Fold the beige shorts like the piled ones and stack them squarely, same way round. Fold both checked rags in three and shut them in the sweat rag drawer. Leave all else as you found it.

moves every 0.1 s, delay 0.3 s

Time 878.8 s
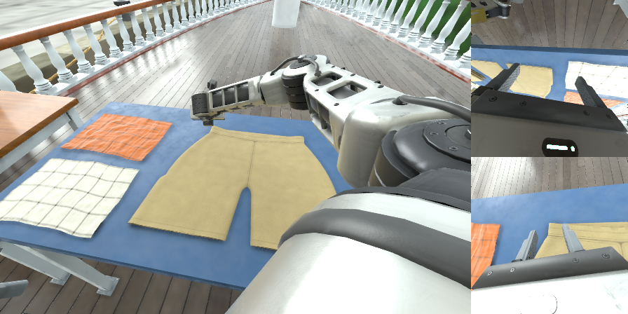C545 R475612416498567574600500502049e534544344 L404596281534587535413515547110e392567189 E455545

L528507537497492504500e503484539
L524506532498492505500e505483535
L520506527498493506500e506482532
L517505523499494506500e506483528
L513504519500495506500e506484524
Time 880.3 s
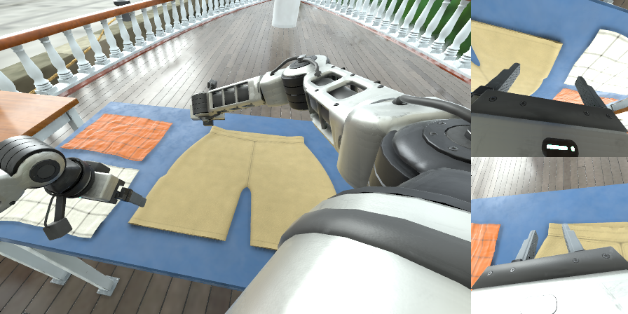C545 R475612416498567574600500502049e534544344 L429604318507594534402500518110e398549233 E455545

R501510506501500500500 L500518503500500501490
R501510506 L500518502
R503510506501500500500 L500517502500500500490
R502510506 L500518502
R502511505501500500500 L500518502500500500490
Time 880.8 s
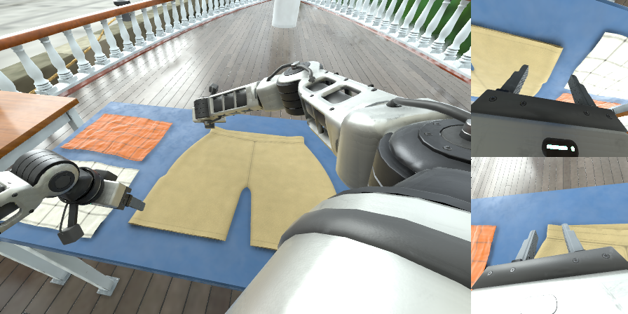C545 R476617419498566575600500502049e532547344 L430613320506594534402500518080e400553234 E455545

R502510506 L500518502
R502510506501500500500 L500518503500500500490
R502510506 L500517503
R502509506501500500500 L500516502
R501506503 L500510501
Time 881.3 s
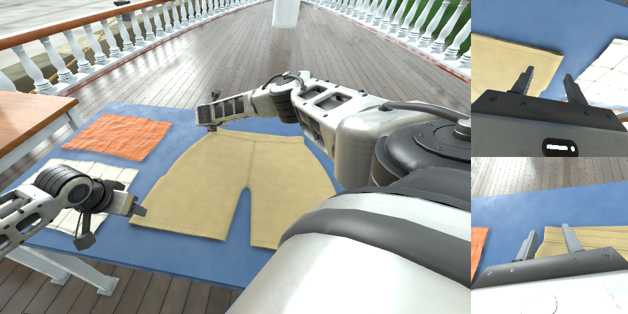C545 R477622423498565576600500502049e529551342 L430623321506594533402500518050e403558235 E455545

hold
hold
hold
R501505503 L500505501e501499502
R501511506 L500510501
R500514506 L500512501
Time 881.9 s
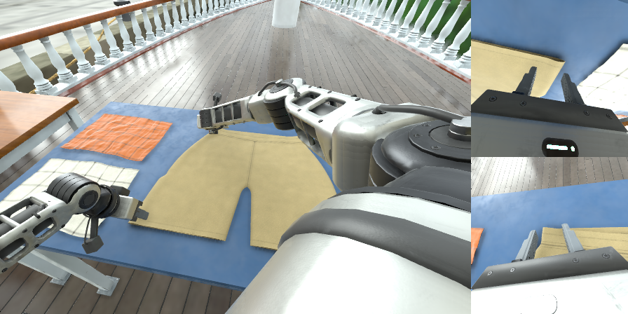C545 R478626424498564577600500502049e526554341 L430628322506594533402500518050e405561236 E455545

R500512505500499500500 L499511501
R500510503 L499508501
R500508502 L500507500
R500506501 L501506500
R500506500 L500505500
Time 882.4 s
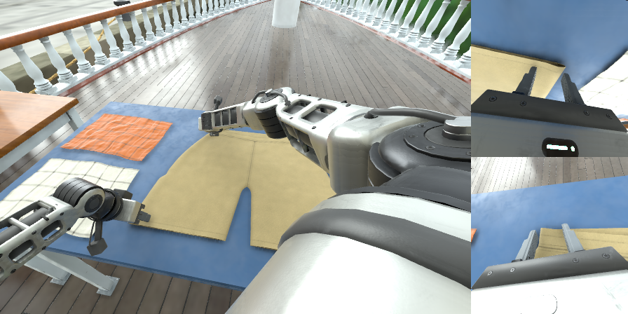C545 R478631427498564577600500503049e521558339 L430633322506594533402500518050e406562237 E455545

R500506500 L500504500
R500505500 L500505500
R500504500 L500506500500500500500
hold
R500504500
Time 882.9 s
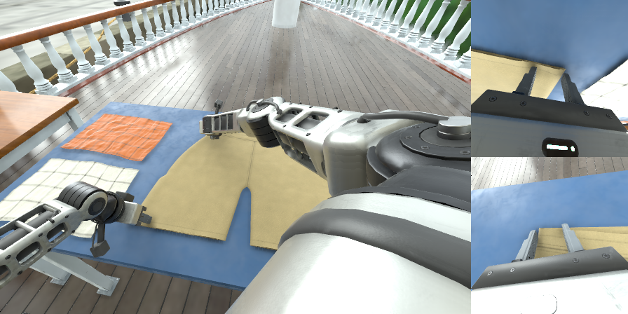C545 R478634428498564577600500503049e517562336 L429635322506594534402500518050e407564237 E455545

hold
hold
R500504500499500500496 L500506500500500501495
hold
L499505500
hold
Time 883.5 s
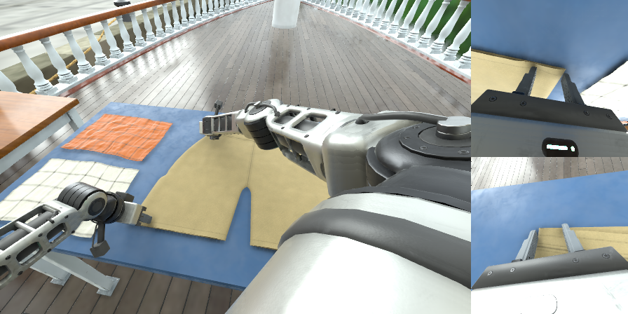C545 R478634428498564577600500503048e516562336 L429635323507594534402500519050e407564237 E455545

R499503500499500501496 L498505500499500501496
hold
L498504499
hold
hold
hold
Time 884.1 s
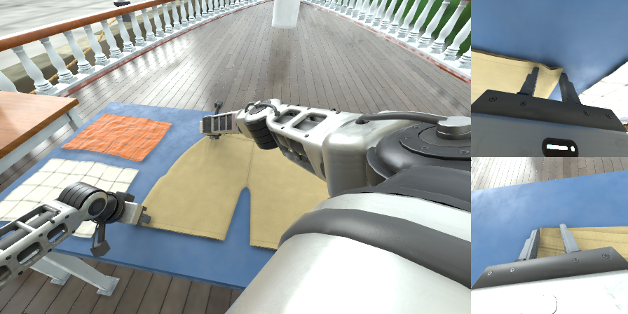C545 R478634428498564577600500502041e516562336 L430635323507594534402500519041e407564237 E455545

R499503499500499500493 L498504500499499501493
hold
hold
R499503500499500501500
R499503500499500501494 L497504499500500500494
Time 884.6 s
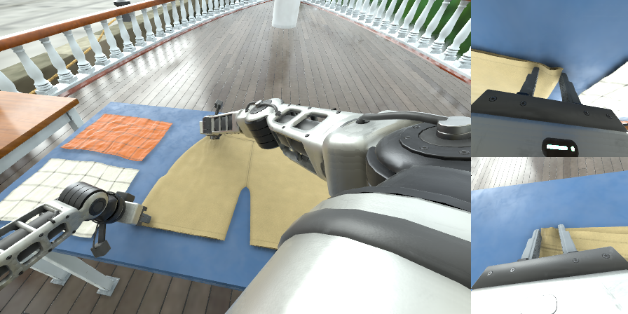C545 R479634428498564577600499503034e517562336 L430635323507594534402500518034e407564237 E455545

hold
R499503500499500500500
hold
R499503499499500500493 L498504499499500501494
hold
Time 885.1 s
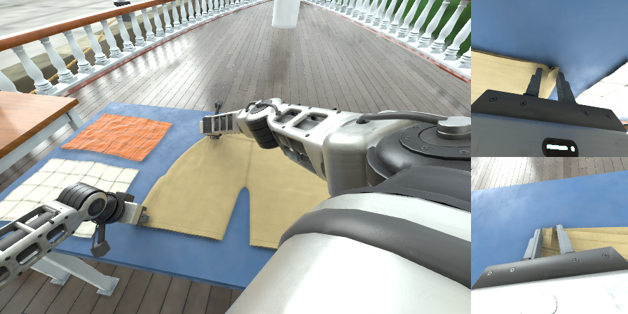C545 R478634428498564577600500503029e517562336 L430635323507594535402501519028e407564237 E455545

hold
hold
R499503500500499500494 L498504499499500501493
hold
hold
hold
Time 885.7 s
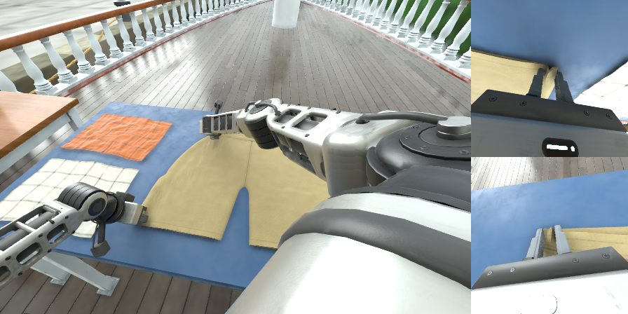C545 R478634428498564577600500502022e516562336 L430635323507594534402501519023e407564237 E455545

R500503500499500500495 L497504499499499501495
hold
L498503499
hold
R500502499500500500494 L498503500500500500494
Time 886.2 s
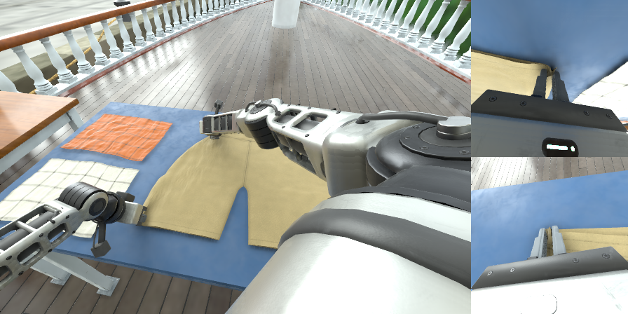C545 R478634428498564577600500503012e516562336 L430635323506594534402500518012e407564237 E455545

R500502499500500500494 L498503500500500500494
R500503500
L498503499499500501500
hold
hold
hold
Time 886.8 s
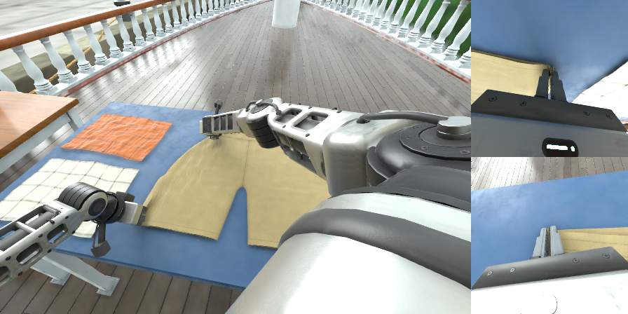C545 R478634428498564577600500503006e517562336 L430635323507594535402500518006e407564237 E455545

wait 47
R500497500499500501500 L499493499
R501491500 L500483499500500500500
R502486501499501502500 L503477499501500500490
R503486500499501502490e512485508 L505477498
R503486500499501502500 L507477499501500500500
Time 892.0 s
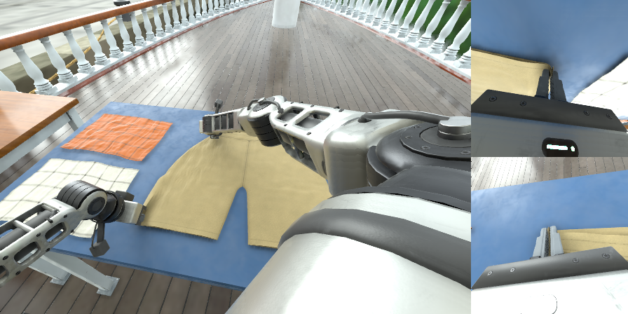C545 R478633427497564576600501503006e518561337 L430633322506594534402500518005e407563237 E455545

R504487500499501502500 L509478499e494487500
R504487500499501502500 L509477499
R504486500499500502500 L510477498500500500500
R505487500499500502500 L511478498501500500500
R505487500500501502500 L512478498
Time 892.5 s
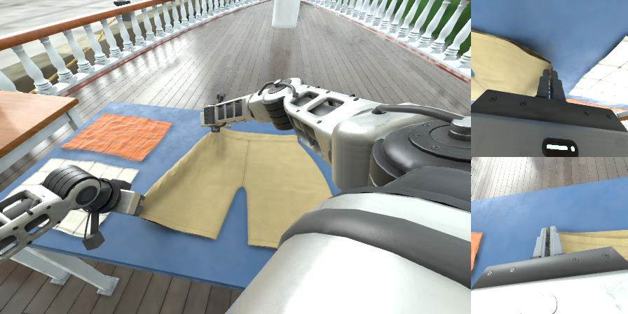C545 R480626427496566575600504501005e525554341 L434620322506593536402500518004e403558236 E455545

R505487499499501502500 L513476498502500499500
R507487499499501503500 L516476498
R509486499499501503500 L518476498502500500500
R510487499499500502500 L522475499502500500500
R511487499499500502500 L523476499502500499500
